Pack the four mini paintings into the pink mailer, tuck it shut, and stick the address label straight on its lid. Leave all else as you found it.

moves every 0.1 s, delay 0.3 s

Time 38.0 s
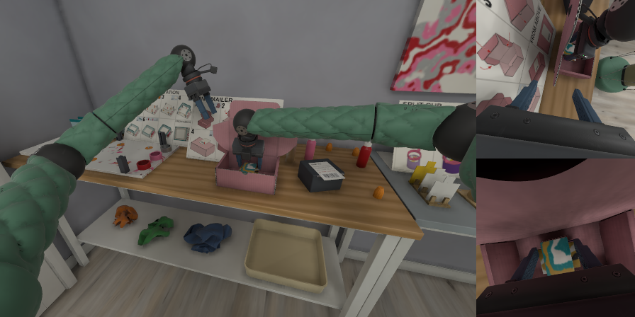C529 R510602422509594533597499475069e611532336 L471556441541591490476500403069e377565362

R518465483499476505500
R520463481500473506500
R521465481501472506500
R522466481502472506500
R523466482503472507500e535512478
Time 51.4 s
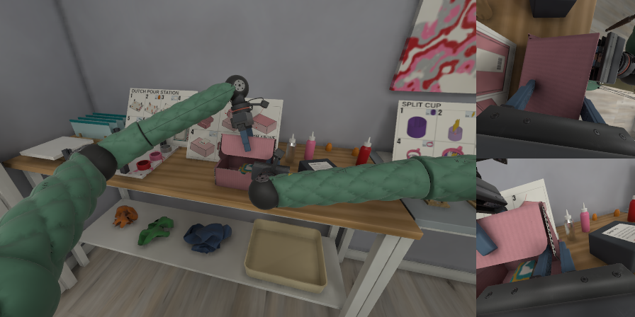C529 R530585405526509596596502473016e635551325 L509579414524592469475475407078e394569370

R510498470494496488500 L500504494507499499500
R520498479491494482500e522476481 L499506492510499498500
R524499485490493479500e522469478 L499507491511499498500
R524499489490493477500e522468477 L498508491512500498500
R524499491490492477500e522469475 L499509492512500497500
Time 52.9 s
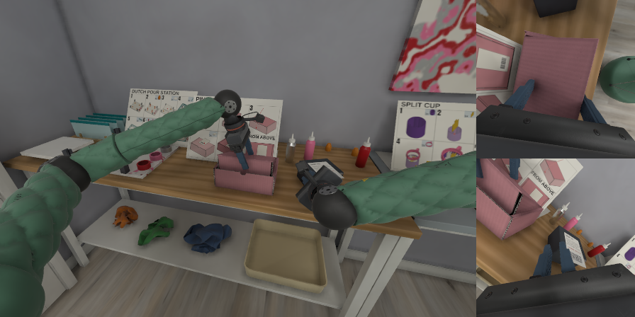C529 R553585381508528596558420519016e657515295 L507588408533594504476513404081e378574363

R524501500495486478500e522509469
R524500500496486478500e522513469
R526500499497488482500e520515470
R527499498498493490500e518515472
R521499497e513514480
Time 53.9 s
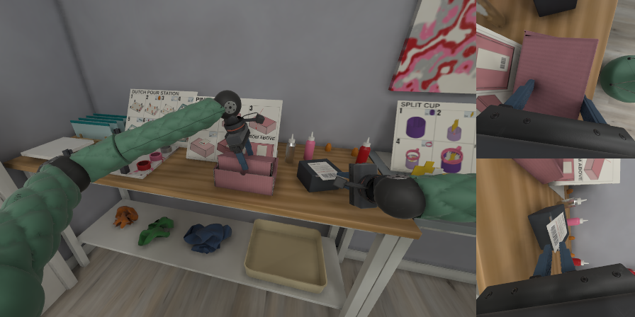C528 R577587381495541591495409540016e679523264 L507588409532595504475513404081e377574363

R499498499500500499500
hold
R498499499
hold
hold
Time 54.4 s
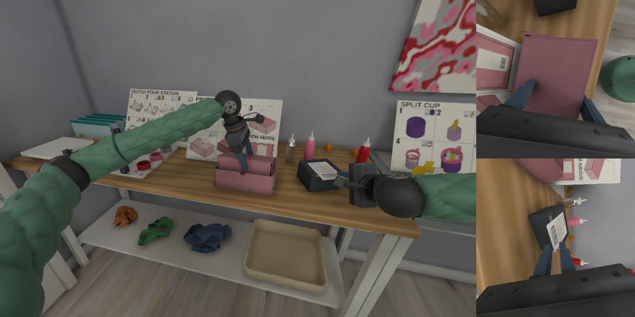C528 R577587381495541591494409540016e679523264 L507588409532595504476513404081e377574363

hold
R500498500500500500529 L499504491495501501529
R499499501 L497505485491501501500
R498503506 L497505487491500501500
R497507512 L498504494492500502500
R498507515 L499504498492500502500
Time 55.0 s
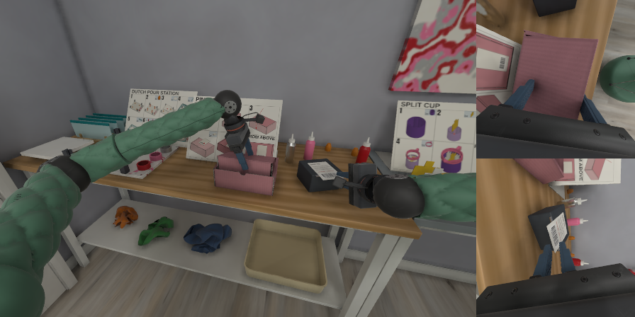C528 R577587381496541591494409540016e678523264 L507588408532595503475511404081e377575363

R499505516 L500504498490500502500
R499503515 L500504498490500503500
R499502513 L500504499491500503500
R499500507 L500503498493501502500
L500505498494501501500
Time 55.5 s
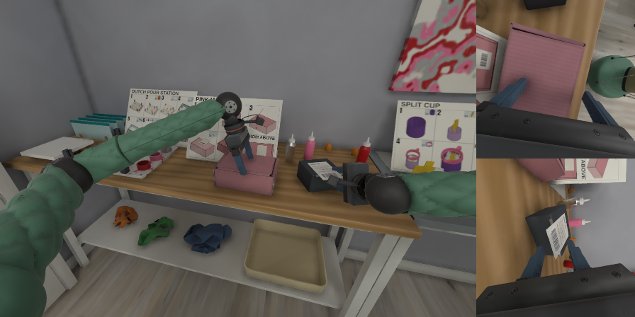C529 R577590387495541591494409541045e677524269 L506590404530595490475497403110e379576364

hold
hold
R500499500500501500460 L500495498
R499497500500500500460 L499483500497499501500
R499487498500500500460e498493500 L495472506498495500500e505487503
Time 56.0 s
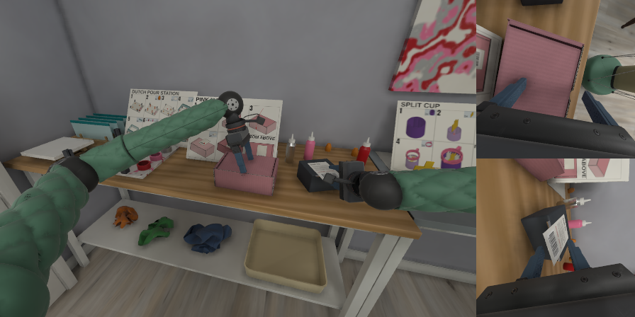C528 R576591391495541591494409540045e675525272 L506590405528594482475489404109e382576365

R500474494500500499460e498485495 L491467512501491499500e498485501
R500466493501500499480e498481492 L485473519503486497500e492490497
R497466495 L482482525504483496500
R482470502500502500500 L480487529504481496500
R466477509499505500500e471476538 L480488530505481496500
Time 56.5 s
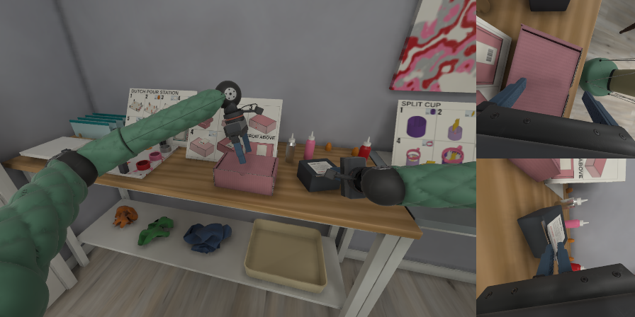C529 R576586390496541591494409541001e675521270 L504581407529594483481488402110e381571365

R454485513499508500500e460475554 L479488530505481496500
R450490513500509500500e452479560 L479488529505481496500
R448493513500510500500e447482562 L482487526505483497500
R448495512500510500500e442486560 L486489520504486497500
R450497512500510500500e442491555 L493493510502492498500
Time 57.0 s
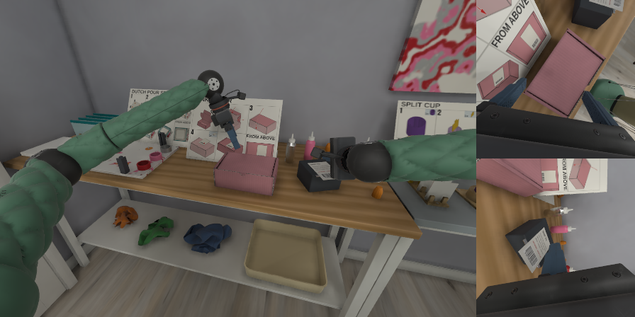C529 R565573392502541591496409541000e665509279 L495574422538593502514496401110e373568361

R449498512500510500500e439495553
R451501511500510500500e439499549 L501498499
R451502510501510500500e437502546
R450503510501510499500e436506543
R451505510501509499500e438509538
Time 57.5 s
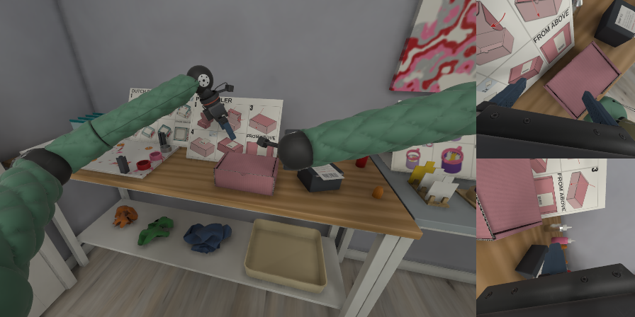C529 R538571399518542589504409542000e636500308 L489570431540590514534500406110e369567358

R456507508501507500500e447512531
R463509504e458513524
R477515498500501500500
R488520492 L502498498
R495521490
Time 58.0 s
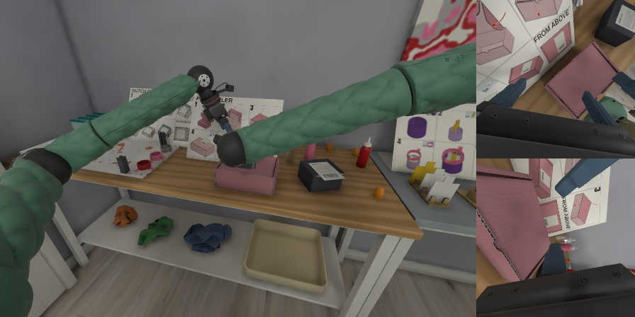C529 R512574405534540585510409539000e605501327 L489570431540590514534500406110e370567358

R497519490
R498515491e493511507
R498513492
R499507495
hold
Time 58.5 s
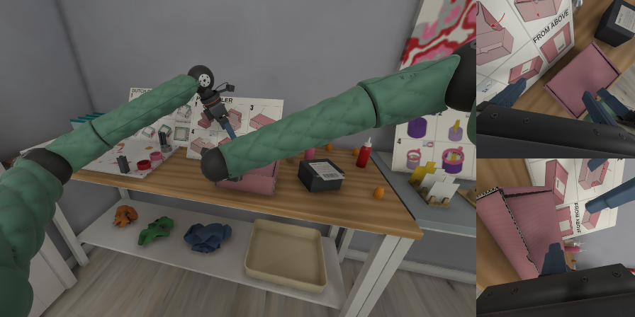C529 R504585402534540585510409539000e597507333 L489570431540590514534500406110e370567358

hold
hold
hold
R501498498
R502498498 L501498498
